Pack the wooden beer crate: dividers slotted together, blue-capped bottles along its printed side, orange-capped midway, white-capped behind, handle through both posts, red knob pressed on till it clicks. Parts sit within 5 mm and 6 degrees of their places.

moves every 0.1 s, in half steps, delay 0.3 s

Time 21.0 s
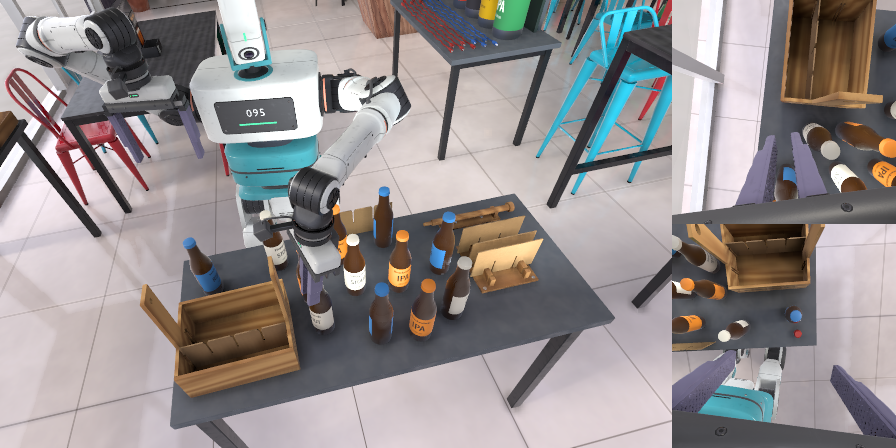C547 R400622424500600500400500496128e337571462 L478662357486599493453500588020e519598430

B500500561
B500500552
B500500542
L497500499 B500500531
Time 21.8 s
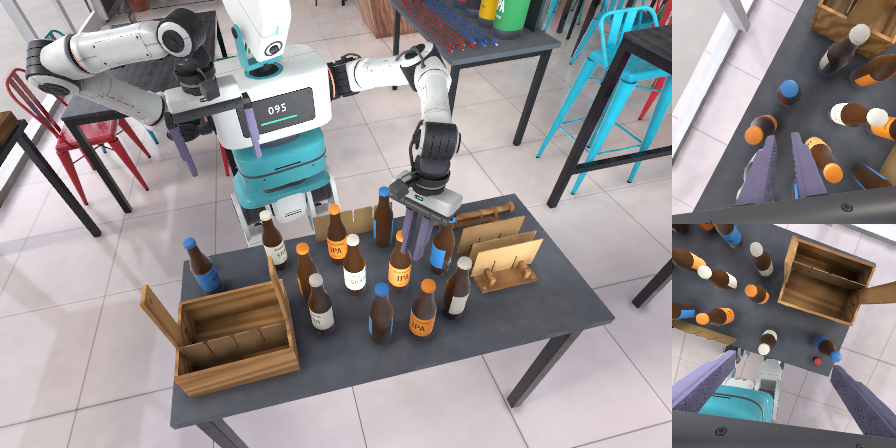C547 R432622416500600500408500461128e360571430 L529662381489599488425500566020e542598464

hold
R501500502
hold
hold
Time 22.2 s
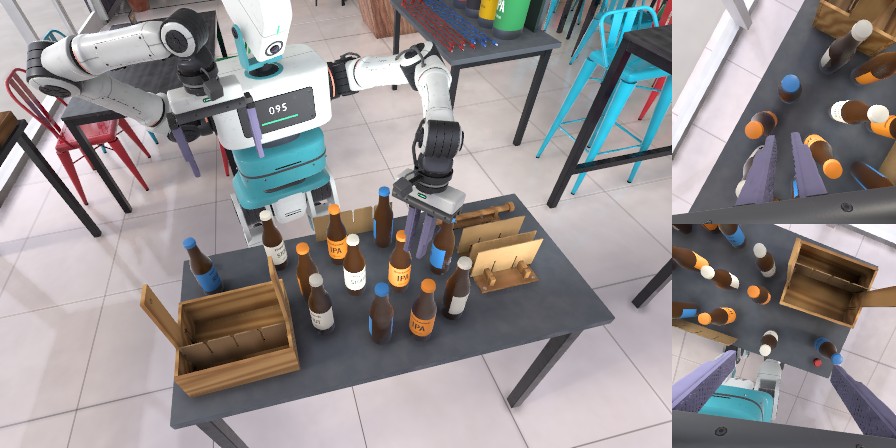C547 R433622416500600500408500460128e361571429 L530662381490599489424500565020e542598464

L491508522501506497500
L480516548501512497500
L472522568501516497500
L467524582503518496500
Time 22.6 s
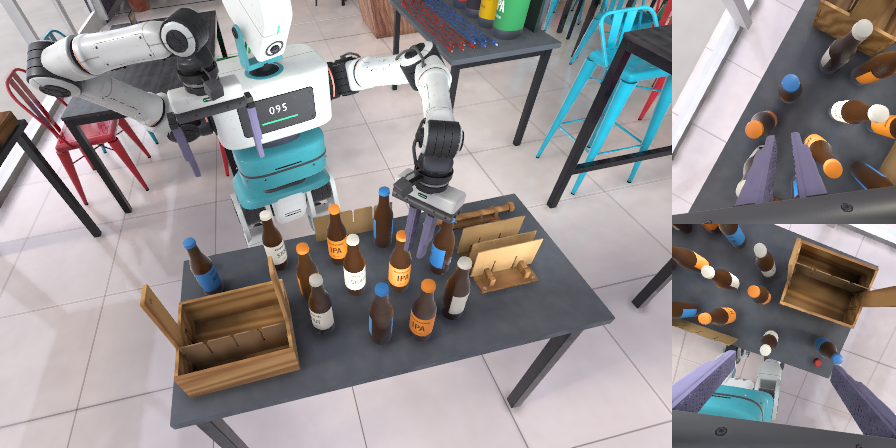C547 R433622416500600500408500460128e361571429 L530662382490599489425500566020e542598464

L464528588504520494500
L462530589503522496500e528484546
L461534587503522496500
L463536586504520495500
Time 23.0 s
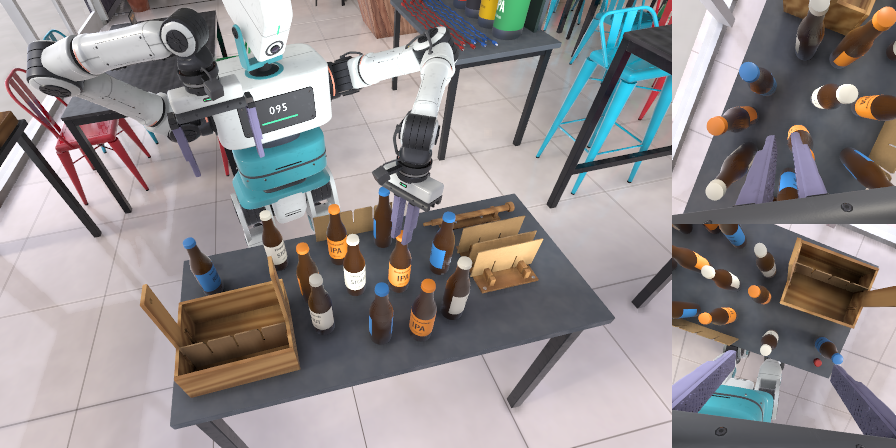C547 R433622416500600500408500460128e361571429 L523667398492599491433502575020e550595474

L465540585504520495500
L467544584505520497500
L466544583505520497500e512500519
L466544583505520497500e507496514
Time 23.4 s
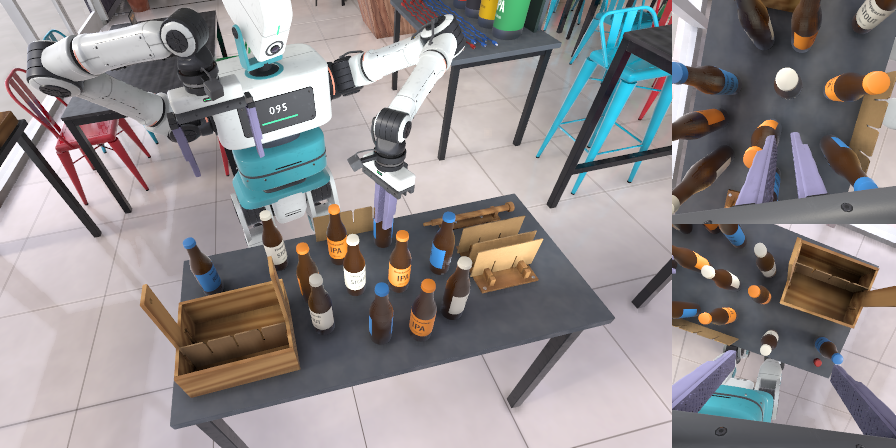C547 R433622416500600500408500460128e361571429 L515675417495600493446503584020e556592484

L464544583504520495500
L466544583504520495500
L465544581504520498500
L467542577504520498500
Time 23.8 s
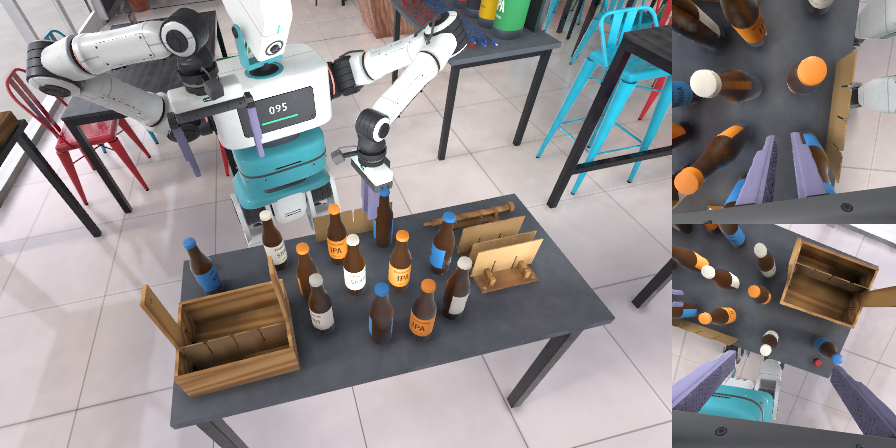C547 R433622416500600500408500460128e361571429 L508685435497600496460502592020e558592488

L472536568504516498500e492500488
L476530555504512498500e490498485
L484526535504508498500e493504481
L492524520503506501500e495508485
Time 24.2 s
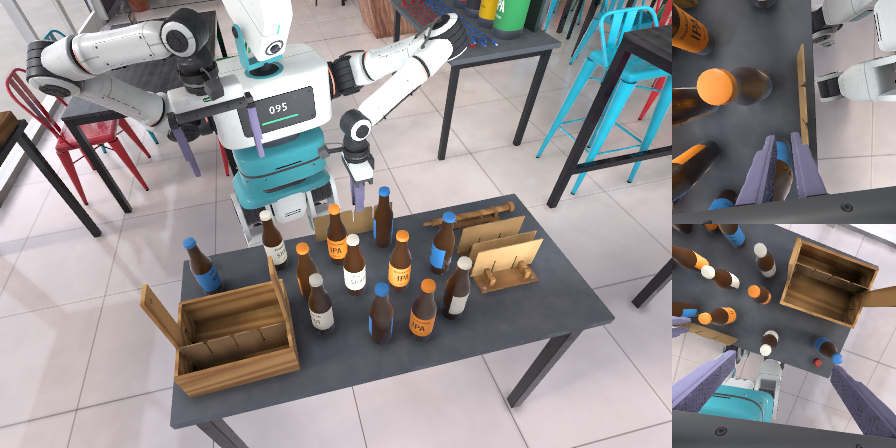C547 R433622416500600500408500460128e361571429 L501694452500600498474501597020e559593488

L497516508
hold
L500500500
hold
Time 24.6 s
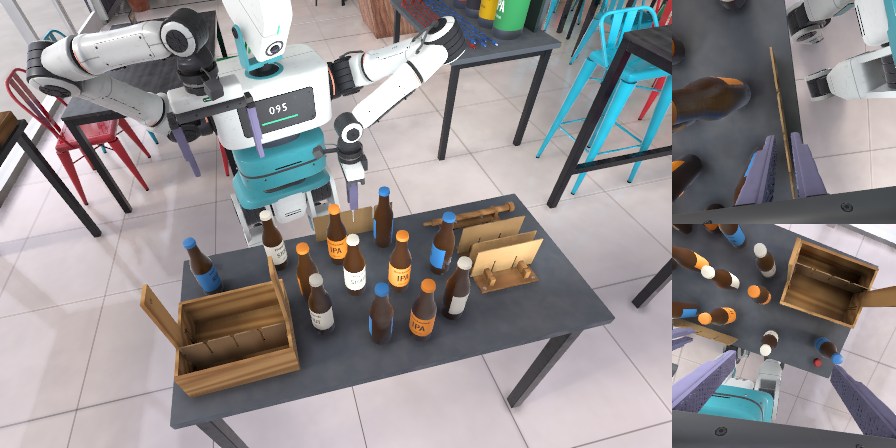C547 R433622416500600500408500460128e361571429 L498700459500600500480500598020e557593484

L500502500
L500516500
L500530500
L502536499e503532480
L500536500e512544483
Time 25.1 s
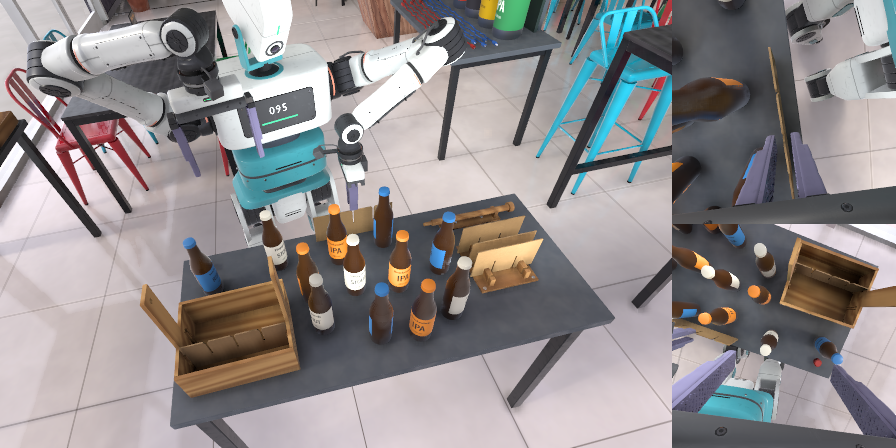C547 R433622416500600500408500460128e361571429 L497701459500600500480500598020e557594484

L500532500e506536486
L500526500e501522488
L500514500
L500504500
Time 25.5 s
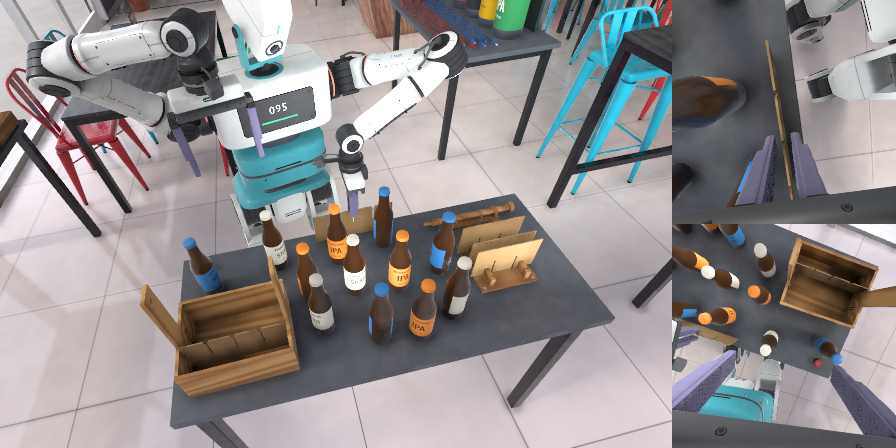C547 R433622416500600500408500460128e361571429 L498708460500600501480499598020e558600480

hold
hold
L500500500500500500480
hold
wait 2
